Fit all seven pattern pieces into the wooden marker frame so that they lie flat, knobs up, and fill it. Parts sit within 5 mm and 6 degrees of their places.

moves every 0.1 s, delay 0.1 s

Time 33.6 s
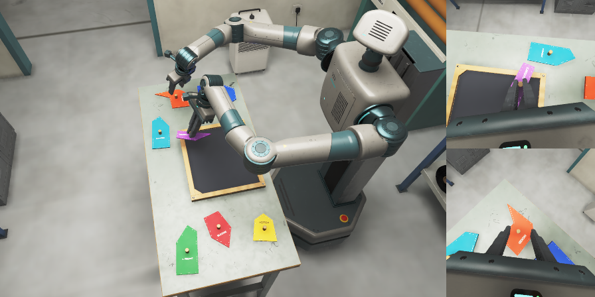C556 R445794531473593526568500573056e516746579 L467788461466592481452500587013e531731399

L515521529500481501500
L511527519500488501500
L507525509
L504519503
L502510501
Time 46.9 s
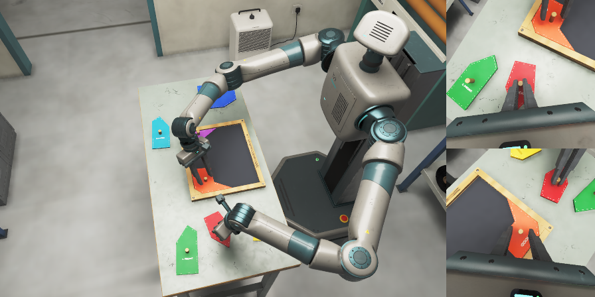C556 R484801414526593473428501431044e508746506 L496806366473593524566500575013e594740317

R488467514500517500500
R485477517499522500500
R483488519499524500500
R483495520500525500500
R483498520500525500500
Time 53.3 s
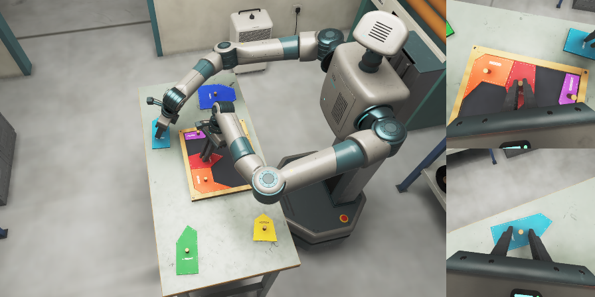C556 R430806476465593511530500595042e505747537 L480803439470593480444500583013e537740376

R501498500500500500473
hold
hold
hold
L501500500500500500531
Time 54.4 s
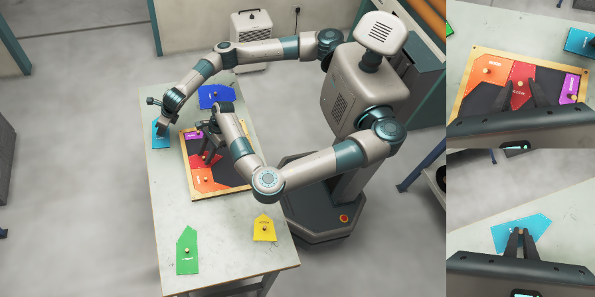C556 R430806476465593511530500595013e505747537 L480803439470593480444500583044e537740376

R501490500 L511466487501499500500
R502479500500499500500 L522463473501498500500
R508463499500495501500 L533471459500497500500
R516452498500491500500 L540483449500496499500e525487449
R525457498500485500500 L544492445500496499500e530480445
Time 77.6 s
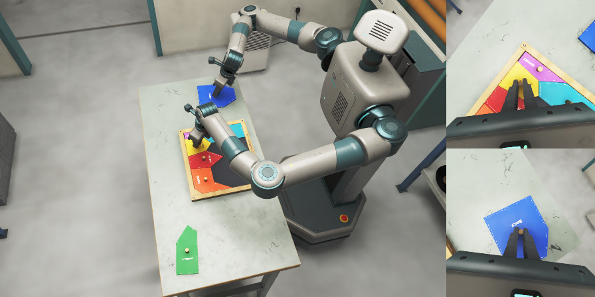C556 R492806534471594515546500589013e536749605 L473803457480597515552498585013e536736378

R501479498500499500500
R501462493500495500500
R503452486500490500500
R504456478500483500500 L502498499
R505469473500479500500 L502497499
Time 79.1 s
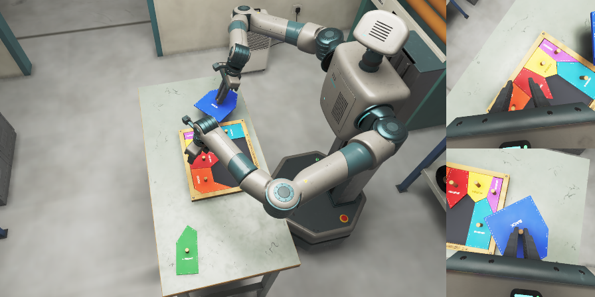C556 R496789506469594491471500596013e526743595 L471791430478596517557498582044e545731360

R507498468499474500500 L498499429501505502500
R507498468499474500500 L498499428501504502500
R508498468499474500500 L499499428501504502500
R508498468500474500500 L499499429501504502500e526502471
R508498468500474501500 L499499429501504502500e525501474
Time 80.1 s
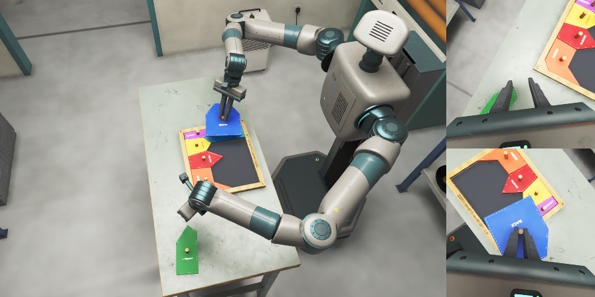C556 R501789481483595472414500551013e518744583 L469791373476594524567499574044e567733333

R508498470499474500500 L498501430501504502500
R508499470499474500500 L499505432501504502500
R508499471500474500500 L500512445
R508499470500475500500 L501519460500502501500
R508498471500475501500 L500518477
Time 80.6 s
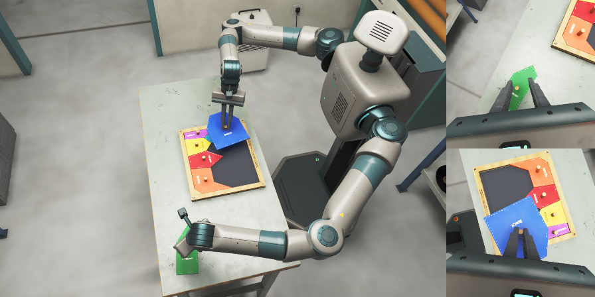C556 R504789468495595468401500517013e514745574 L469793347475593527571499570044e571734330

R509498471499474501500 L500514489499501501500
R509498472499474501500 L501508497
R509499472499474500500
R508499472500474500500
R508499472500475500500
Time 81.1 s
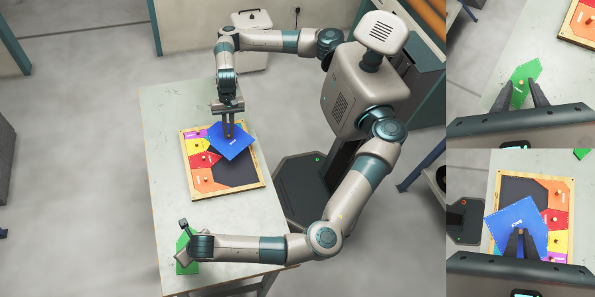C556 R507789456506594468402500480013e509745562 L468798343475593527572500569044e571737330

R508498472500475500500
R508498472499474500500
R509498472499474500500
R508499473500474501500
R508499473500474501500
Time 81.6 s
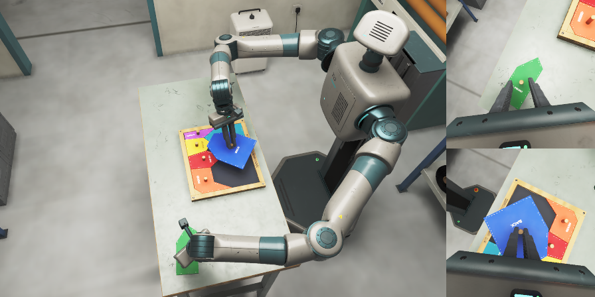C556 R510789445518594472415500447013e506745547 L468798342475593527572500569044e571737330

R507498473500475501500
R508498473500475500500
R508499474500474500500
R508504474499474500500
R507509475499475500500
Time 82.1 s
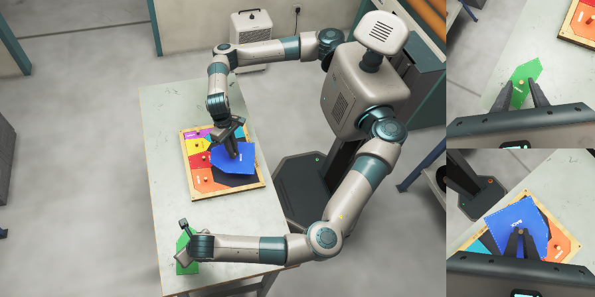C556 R513789433526595481440500420013e505744531 L468798342475593527572500569044e571737330

R505519479500480501500
R504526486500485501500
R503525492
R502519497
R501510500
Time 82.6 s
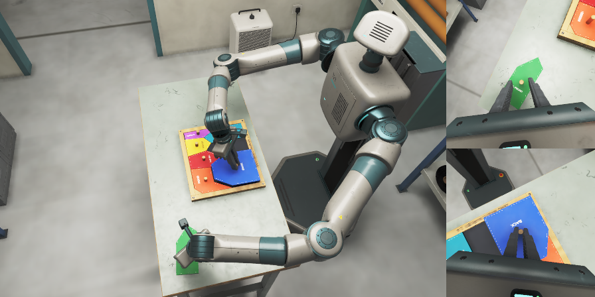C556 R515798426530595487460500408013e506747519 L468798342475593527572500569044e571737330

R501505501
hold
hold
R501499501500499499500
hold
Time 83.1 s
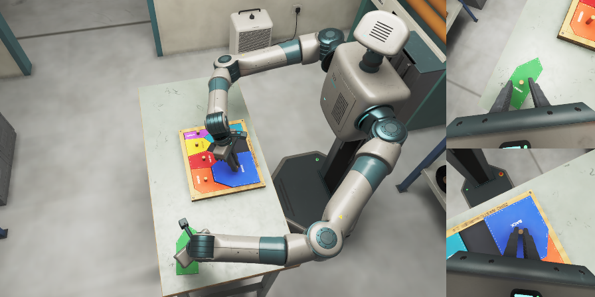C556 R515800426529595487461500408013e506749518 L468798342475593527572500569044e571737330

hold
R500498501
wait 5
R501499502 L501498502
R501499503 L501498503
hold
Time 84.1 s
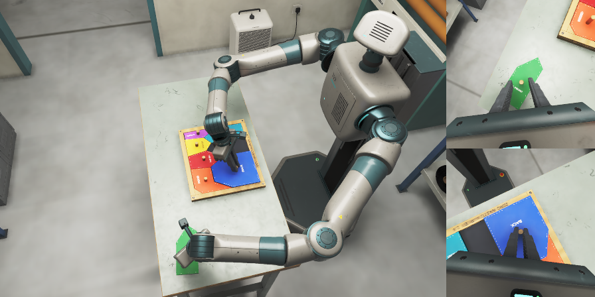C556 R515800426530594487462500408013e506749518 L468798343475593527572500569044e571737330

hold
hold
hold
R500499503 L501502502
R499501504 L501507503
R499502504 L501512503
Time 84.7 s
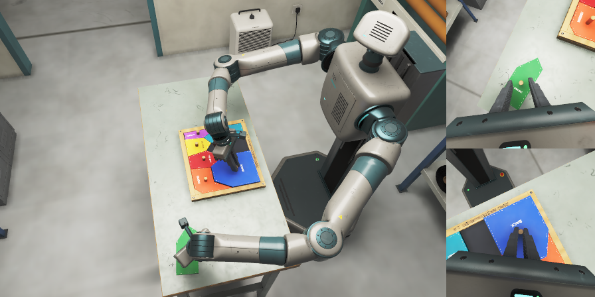C556 R515800427530594488462500408013e506749518 L468798343475593527572500569044e571737330

R500504502 L501514502
R500504501500501500500 L501514501
R501503500 L501512501
R501502501 L501509501
R501501501 L501506502
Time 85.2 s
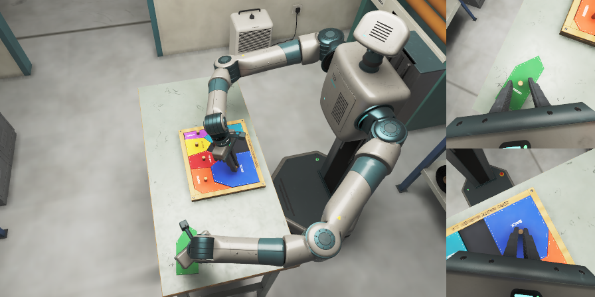C556 R514802427530594487461500408013e506750519 L468804343475593527572500569044e571740330

hold
R501500501
L501499501
L501499501500500500460
L501499501500500500460
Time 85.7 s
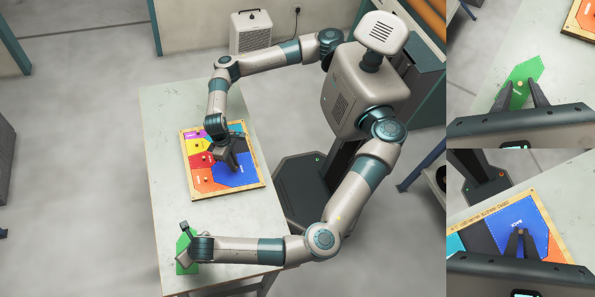C556 R514803427531594487461500408013e507750519 L468806343474593527572500569042e571741330

L501498501500500500473
hold
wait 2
R501500501500500500531
hold
hold
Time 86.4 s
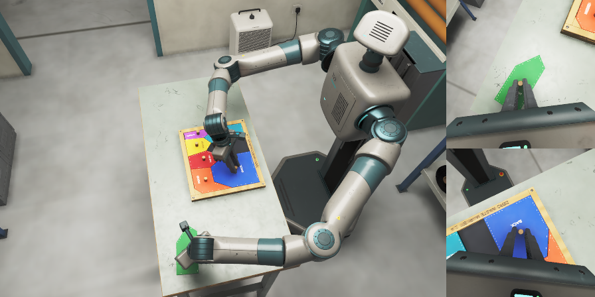C556 R514803427531594487461500408039e507750519 L468806343475593527572500569013e571741330

hold
R501493501
R501482501
R501466503 L501493501
R500450505500502500500 L501484501
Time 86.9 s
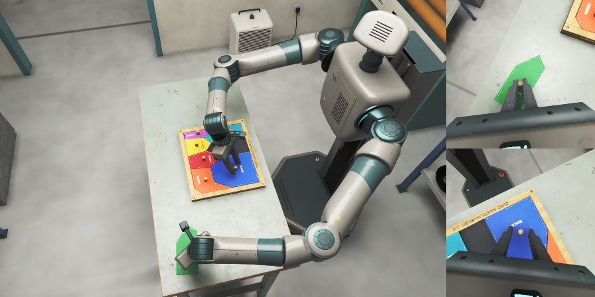C556 R514800427531594487461500408044e506750519 L468806343475593527572500569013e571741330

R500440512500505500500 L502470506500498500500
R498436521500509500500 L505454515500494500500
R497441532500513500500 L510452528500488500500
R495451542500518500500 L515463542500482500500
R494463549500522500500 L518478553500478500500
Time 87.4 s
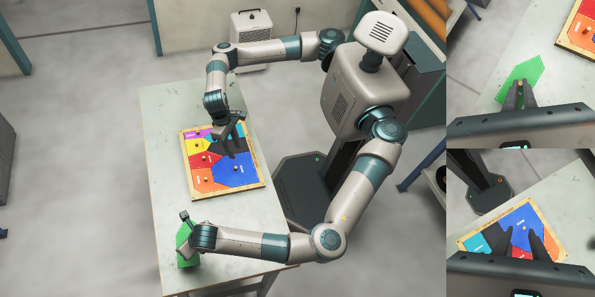C556 R513777434528594484451500413044e504738525 L470793348472593524566500575013e573735328

R493475552500524500500 L520490559501476500500
R493486553500524499500 L521495561501475500500
R493492553500524499500 L521498561501475500500e497496502
R493496554500524499500 L521498561501474500500e491495506
R493498554500524500500 L522498561501474500500e484495511
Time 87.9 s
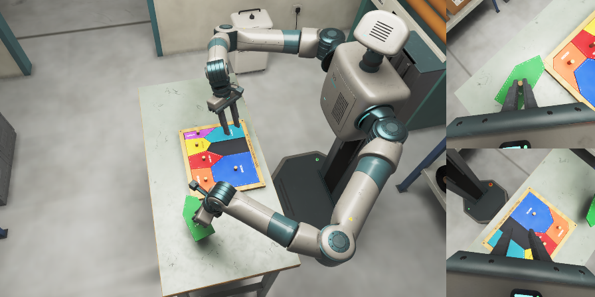C556 R510769454522594475425500434044e505733548 L477789371466593513537501593013e577733325

R492500555500524500500 L522498561501474500500e479497515
R492499554500524500500 L522499561501474500500e472499521
R492499554501524499500e523498557 L522499560501474500500e466498526
R492499554501524499500e525498556 L522499560501474500500
R492499554500524500500e528495554 L522498560501474500500
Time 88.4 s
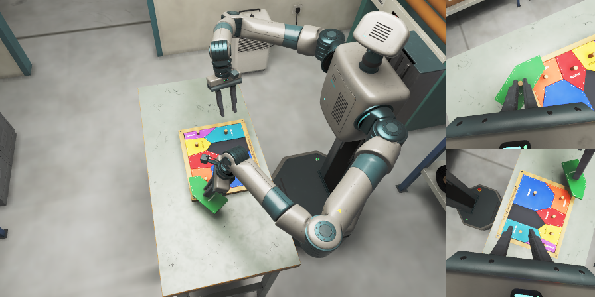C556 R506769476512594469407500463044e512734573 L486789395463593500501500600013e569731331

R492500555500524500500 L523499560500474499500
R492500555500524500500 L523499560500474499500
R492499554500524500500 L523499559500474500500
R493499549501522500500 L523499559500474500500
R495499541501519500500 L524499559500474500500e459492562
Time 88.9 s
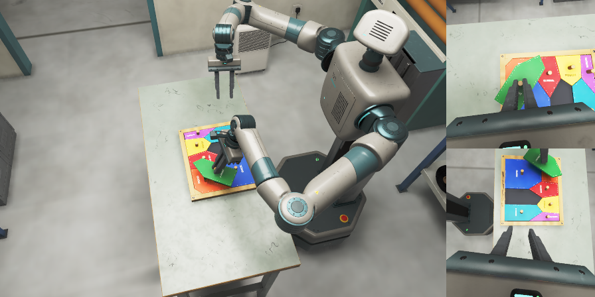C556 R502769498501594467400500496044e525733595 L494789420465593487466500594013e553730348

R497499529501513500500 L524498560500474500500e462476566
R498499517500508500500 L524498559500474500500e466466569
L524501559500474500500e471463570
L524507558501474500500e475475573
L521515550501477500500e482480563
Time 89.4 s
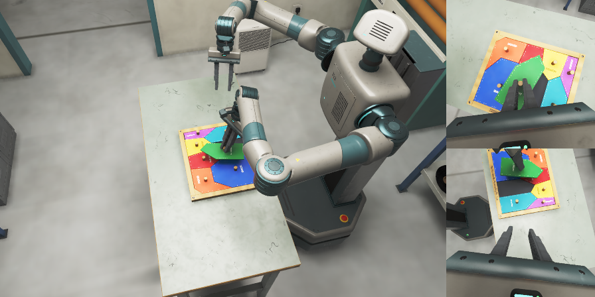C556 R501769508496594467401500511044e533732605 L503789444472593475435500576013e538722374

L516524536501483500500e488493547
L510526520500490500500
L506522509
L503515503
L502508501
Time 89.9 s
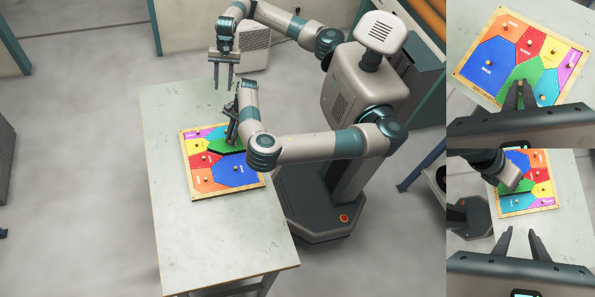C556 R501769507496594467401500511044e532732604 L508798456477593470421500562013e532719393

hold
hold
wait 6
R502499497 L501500498
L501500497
hold
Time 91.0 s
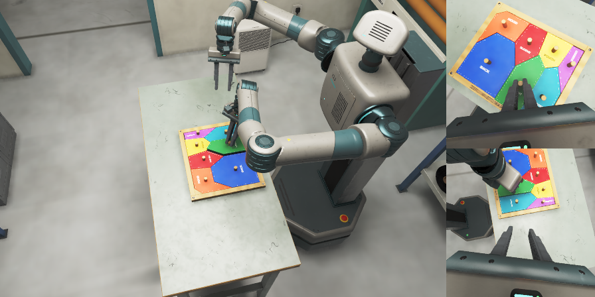C556 R501769507496594467401500511044e532732604 L508800456477593470421500562013e532720393

hold
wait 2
L502500500
L502501500
L502502500499499500500
L502503500
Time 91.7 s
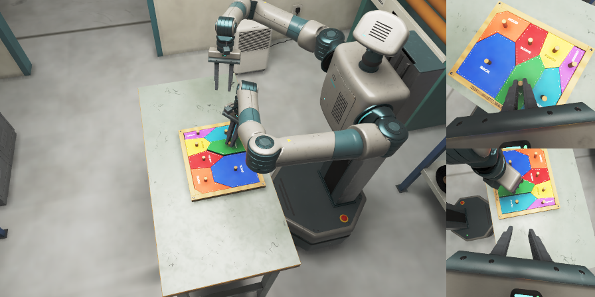C556 R501769507496594467401500511044e532732604 L508800456477593470421500562013e532720393

L502504500
L502504499500500501500
L501503499
L502503499
hold
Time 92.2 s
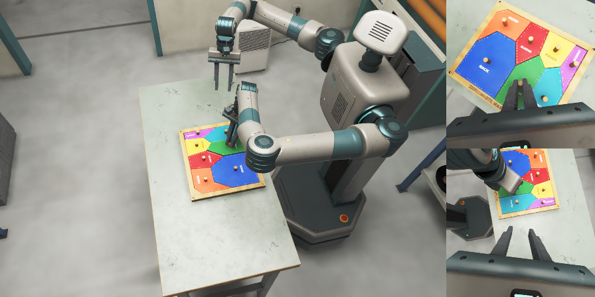C556 R501769507496594467401500511044e532732604 L508802456477592470421501561013e532721394

hold
hold
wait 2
L502500500501500499531
hold
hold
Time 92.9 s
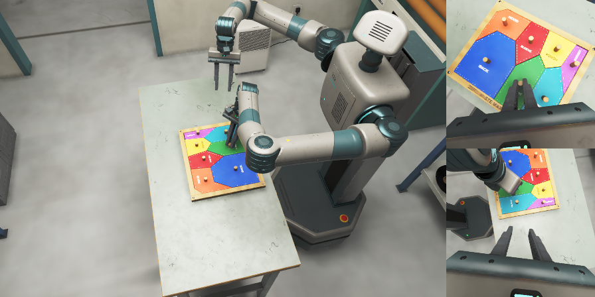C556 R501769507496594467401500511044e532732604 L508803456477592469421500561013e532722394

L501499499500500500500
L501494499
L501485499
L501472499
L501458498
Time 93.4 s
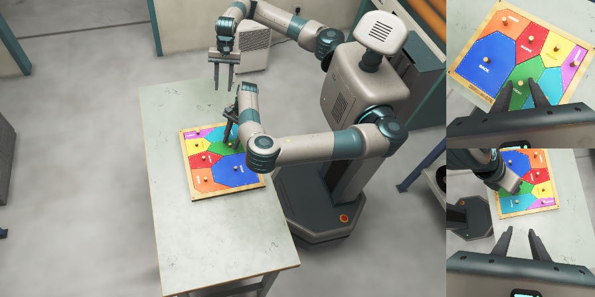C556 R501769507496594467401500511044e532732604 L508801456477593470421500561044e532721393

L501448497
L503443495e508454494
L506445489e512447490
L510451480
R501499499 L514463473
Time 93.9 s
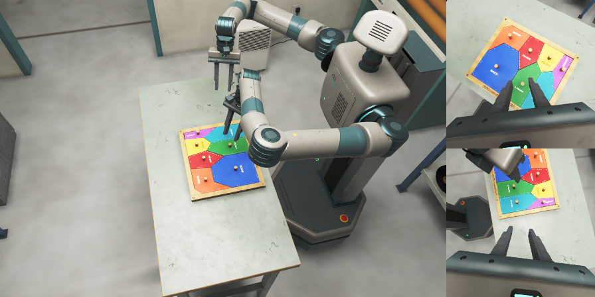C556 R501769507496594467401500511044e532732604 L509782454477593470421500561044e534706391

L514478470
L512490475
L508496484
hold
hold
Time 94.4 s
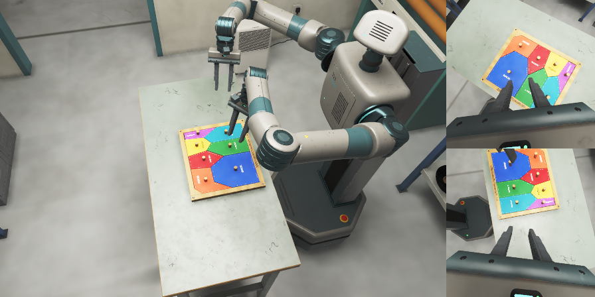C556 R501769507496594467401500511044e532732604 L513773445477593470421500561044e539698382

hold
hold
hold
hold
hold
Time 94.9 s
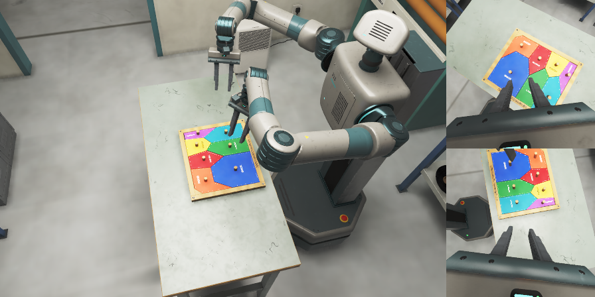C556 R501769507496594467401500511044e532732604 L514773444477593470421500561044e539698381

hold
hold
hold
hold
